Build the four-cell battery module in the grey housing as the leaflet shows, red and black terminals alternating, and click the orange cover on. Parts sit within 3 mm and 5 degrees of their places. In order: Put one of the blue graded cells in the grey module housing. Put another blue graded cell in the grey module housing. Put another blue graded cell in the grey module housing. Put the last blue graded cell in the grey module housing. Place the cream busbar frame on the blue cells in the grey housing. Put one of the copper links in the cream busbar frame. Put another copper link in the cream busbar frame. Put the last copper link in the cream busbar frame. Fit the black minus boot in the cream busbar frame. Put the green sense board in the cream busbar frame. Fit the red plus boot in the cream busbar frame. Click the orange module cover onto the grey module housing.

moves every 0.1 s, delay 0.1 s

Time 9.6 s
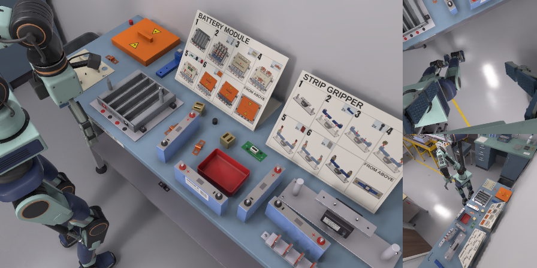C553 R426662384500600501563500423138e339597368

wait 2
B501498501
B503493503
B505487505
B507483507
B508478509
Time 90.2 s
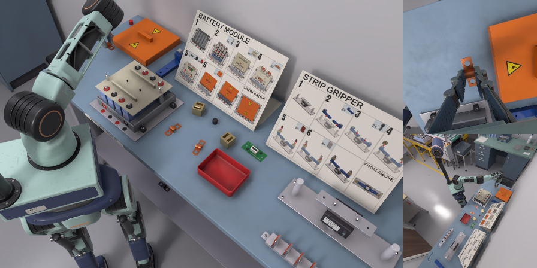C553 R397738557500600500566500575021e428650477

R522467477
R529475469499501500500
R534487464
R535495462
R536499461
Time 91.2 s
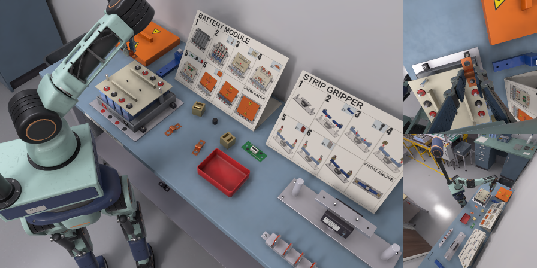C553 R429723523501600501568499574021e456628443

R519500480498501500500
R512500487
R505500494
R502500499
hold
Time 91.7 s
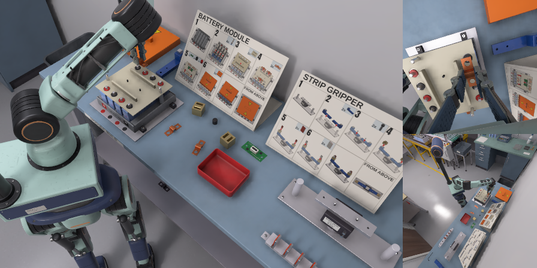C553 R438723513500600499568500573021e461625434

hold
R500504500
R499508500501499500500
R499511500
R500512500500500501500
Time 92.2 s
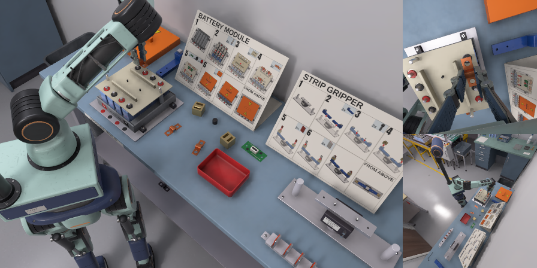C553 R438725514501600499568500574021e461626434

R500512500500500501500
R500510501
R500507500
R500507500
R500507500
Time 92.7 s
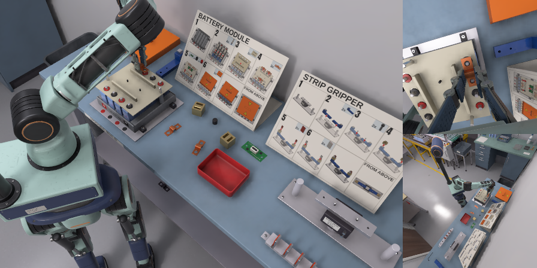C553 R438730514500600500567500574021e462629435

R499508500
R499507500
R500505500
R500503500
hold
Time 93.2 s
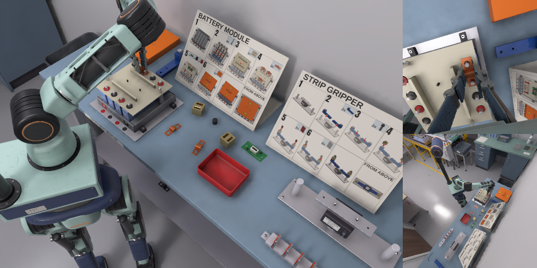C553 R438733514500600500568500574021e463630436

hold
R500503500500500500514
R500503500500500500506
hold
hold
hold
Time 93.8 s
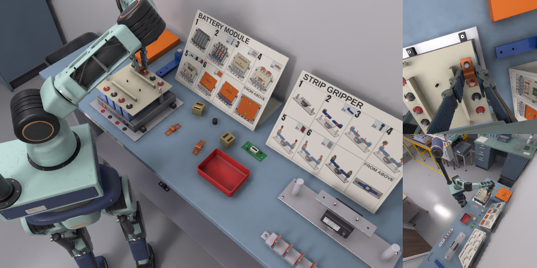C553 R438734514500600500568500574027e463631436

hold
R500492500
R501483498500501500500
R507477491500505500500
R514478481500509500505
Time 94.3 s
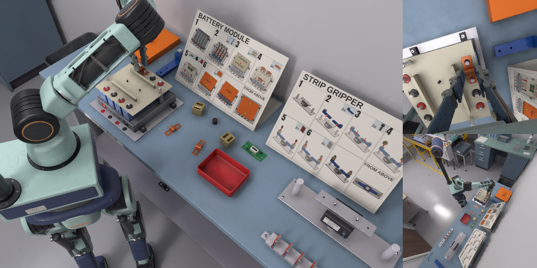C553 R438729513500600500569500573027e462629435

R522483472500514500500
R526490465500517501500e501481464
R528496462500518501500
R528499462499519500500
R528500463499519500500
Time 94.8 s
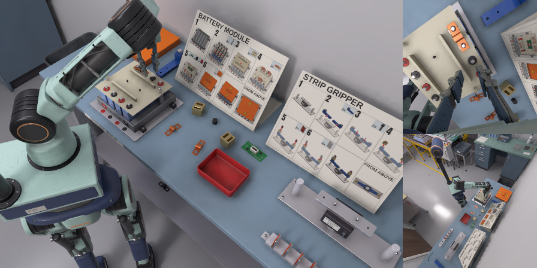C553 R451723496500600501587500550032e463619418

R529500462499518500500
R529500461500518500500
R528500462500519500500
R528500462499519500500
R528500462499518500504
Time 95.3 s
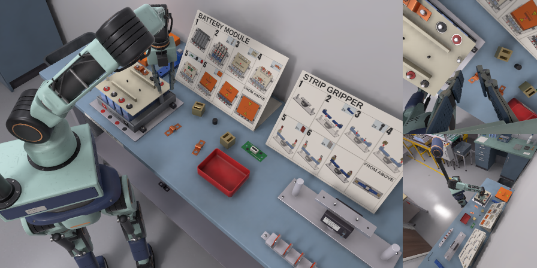C553 R467723475500600501599500516032e461613399

R528500463500518500500
R527500463500518500500
R528500463499518500500
R528501462499519499500
R528503462499519499500
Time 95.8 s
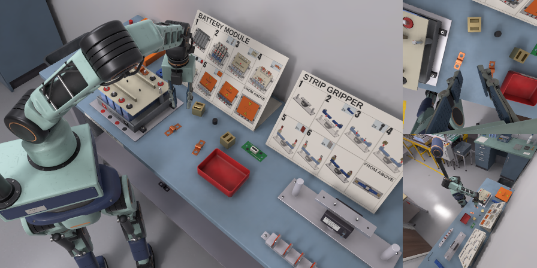C553 R483723455500600500598500482036e457609384

R527508463500518500500
R524522468500515500500
R519535475499512500500
R511540486499507499500
R504538496
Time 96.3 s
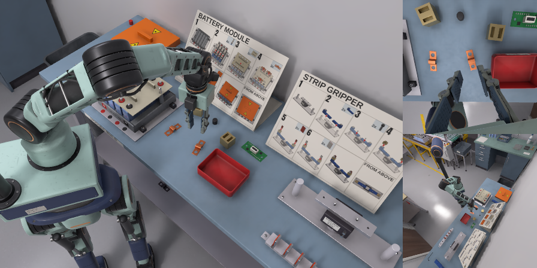C553 R495734438499600500589501454036e458613376

R499529500500500499500
R499519500
R500509500
hold
hold
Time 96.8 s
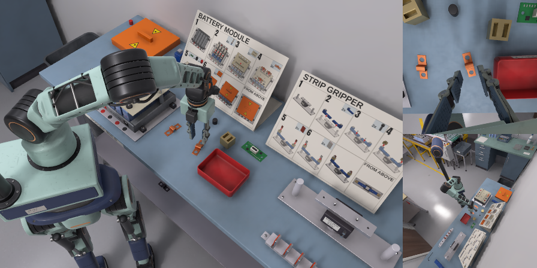C553 R496746438500600500589500454036e464619378

hold
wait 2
R500508500
R500516500
R500522500e511515501
R499523501e513520497
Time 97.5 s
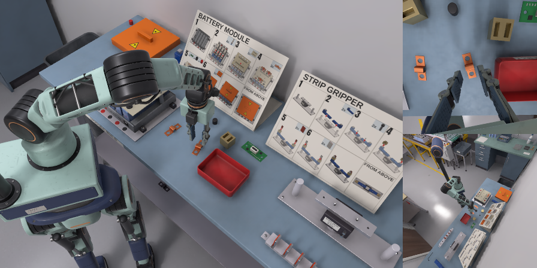C553 R496749438500600500589500454036e466621379

R499520501500501500500e510517498
R500514500
R500507500
hold
hold
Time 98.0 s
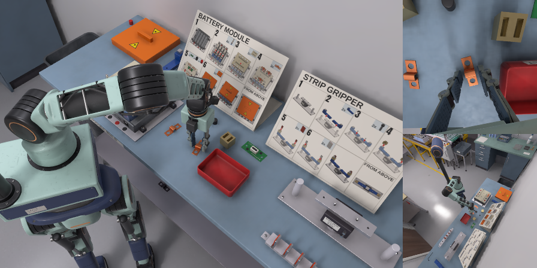C553 R496758438500600500588500453036e470629379

R500500500500500500477
hold
hold
hold
hold
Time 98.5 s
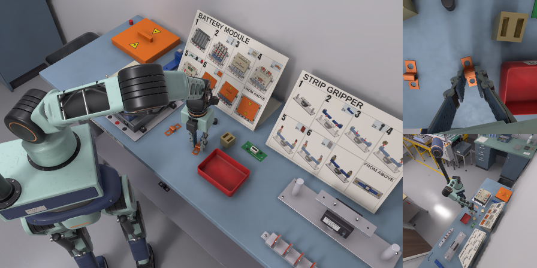C553 R496758438500600500588500453022e470629379

hold
R500498500
R500490500
R500480500
R500471500
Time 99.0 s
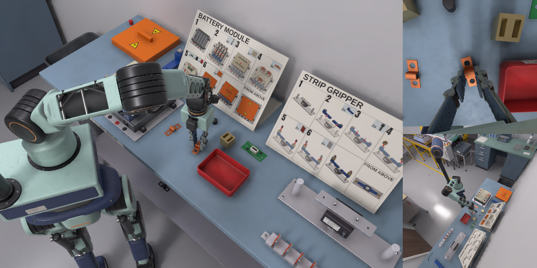C553 R496756438500600500588500453021e469628378

R500468500
R500473500
R500482500
R500492500
hold
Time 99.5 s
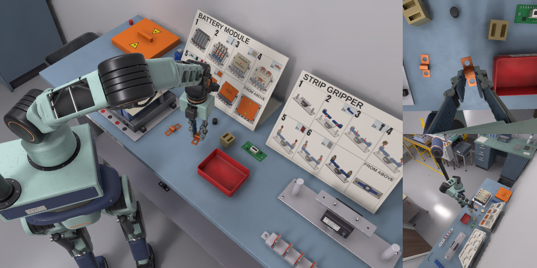C553 R495742438500600500588500453021e463620375

R500500500
hold
R500498500
R500490501
R498480502500499500500
R491469505500495500500
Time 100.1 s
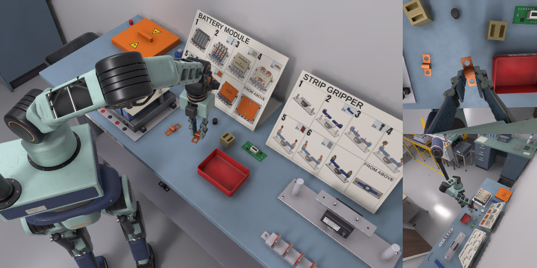C553 R495739438500600500588500453021e462619375

R483463508500491500500
R474467514500487500500
R467478517500484501500
R464488519499482501500
R465495519499482501500
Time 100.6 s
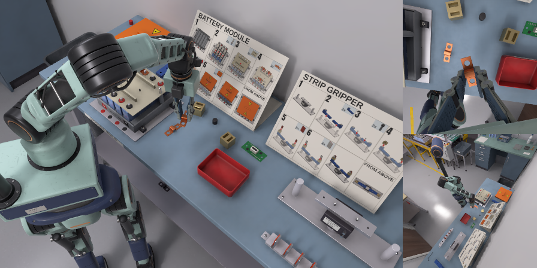C553 R483723445501600500597499474021e454609374

R464499520500482501500
R464500519500482501500
R464500519500482501500
R464500520500481501500
R465500520500482501500
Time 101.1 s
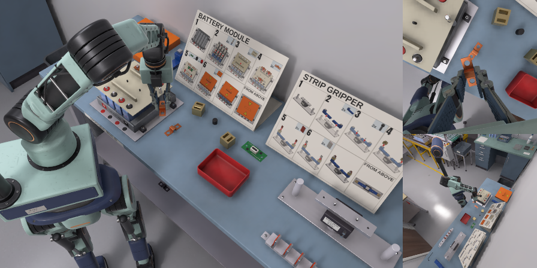C553 R463723455501600499600499508021e453606381

R464500519501482501500
R464500519501482501500
R465500519500482500500
R465500520500482500500
R464500520500482500500
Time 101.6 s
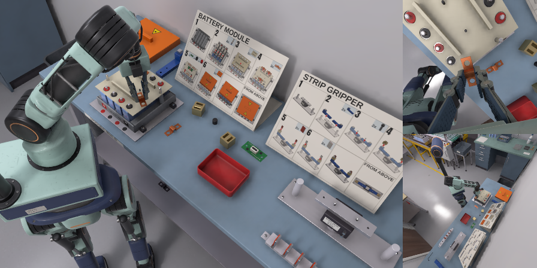C553 R443723465501600499591500542021e455606391

R465500518500483501500
R465500518500483501500
R469500517500484501500
R474500514500487501500
R481500510501491501500
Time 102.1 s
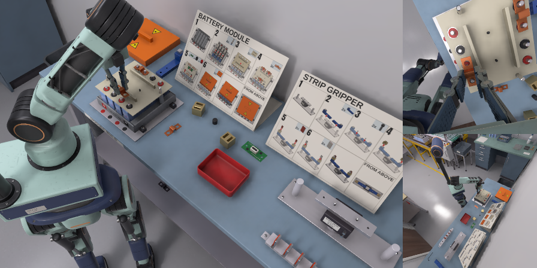C553 R425723475501600499573500568021e456608406

R488500507501494500500
R494500503
R498500501500499500500
hold
hold
R501503500
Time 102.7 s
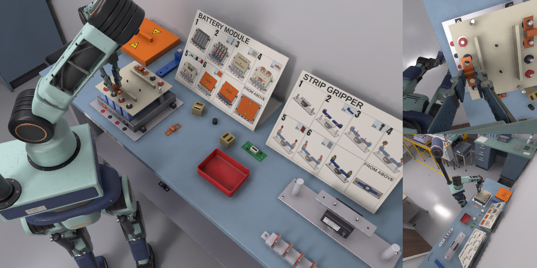C553 R420723477501600500567500574021e455608411

R501508500e506505503
R500511499501500501500e505506504
R500512499e503504504
R500511499e502504505
R500510500e502504505
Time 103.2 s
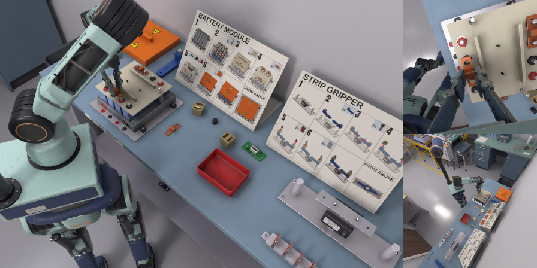C553 R420727477500600500567500574021e457610412

R500508500e501503505
R500506499e501502504
R500506500e501503504
R500507500
R500507500
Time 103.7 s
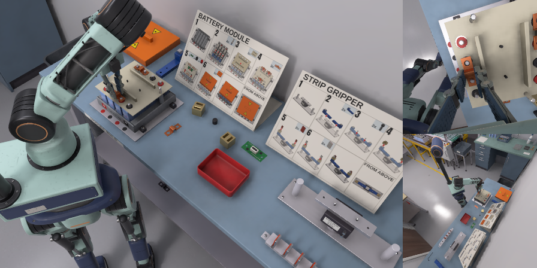C553 R420732477500600500567500574021e458612415

R500506500
hold
hold
R500503500500500500514
R500503500500500500506
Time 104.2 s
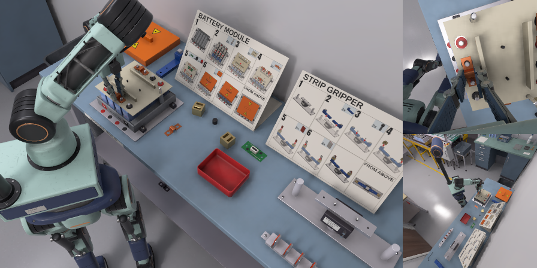C553 R420734477500600500567500574021e459613416

hold
hold
hold
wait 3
R501499501
hold
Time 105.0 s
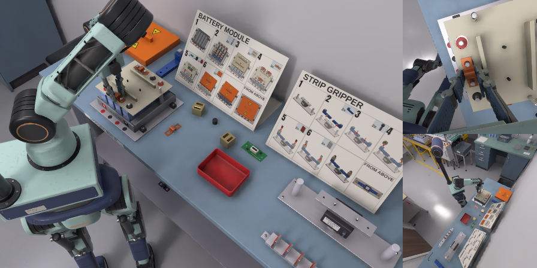C553 R420734477500600500567500574027e459613416

hold
hold
R500492500
R501484499500501500500
R506480497500506500500
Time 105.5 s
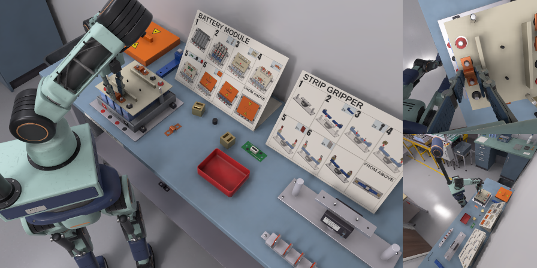C553 R420732477500600500567500574027e458613415

R511481496500511500504
R516487494500515500500
R519492492500517500500
R520494492499518500500
R519496493499518500500
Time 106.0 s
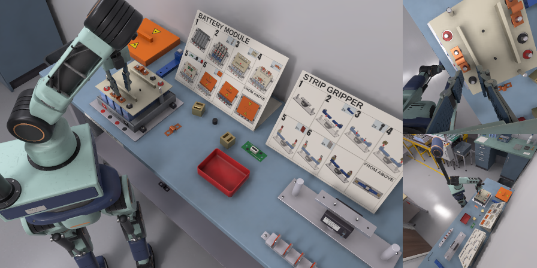C553 R428724474500600501584499555031e455607405

R519498493500518500500
R520499492500518500500
R520499492500519500500
R520500493500519499500
R519500493500518499500
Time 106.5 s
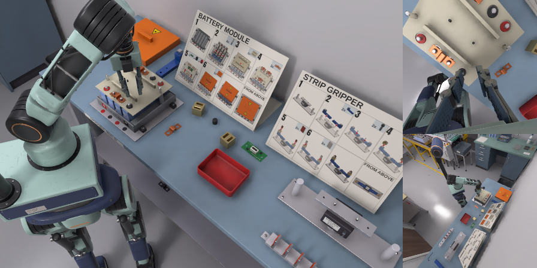C553 R439723470500600500597500522031e453604399

R519500492500518500504
R520500492500519500500
R520500493500518500500
R520500493500518500500
R520500492500518500500
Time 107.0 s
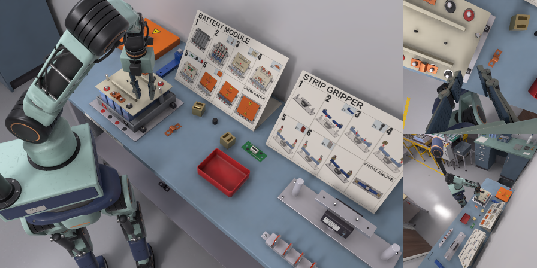C553 R450723466500600500599500488035e450602395

R519500492500518499500
R519500492500518499500
R519501493500518500500
R520503493500518500500
R520506492500519500500
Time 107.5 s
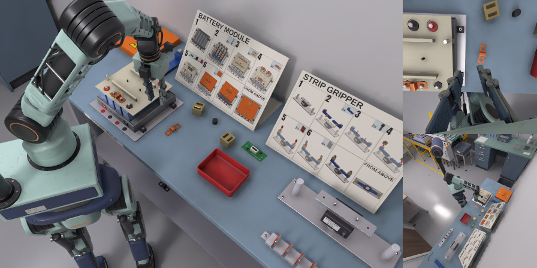C553 R461723462500600500589500454035e449601392

R519511492500518500500
R518521493500517499500
R517530494500516499500
R511535496500510500500
R504536498500504500500
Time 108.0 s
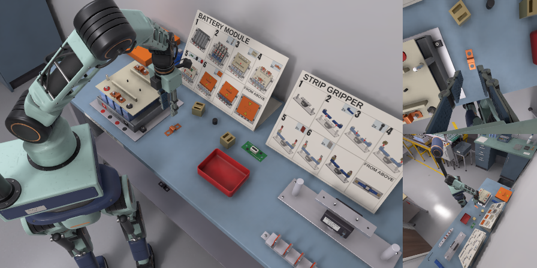C553 R470735458500600500570500428035e453605394

R500528500
R499518500
R500508500
R500502500
hold
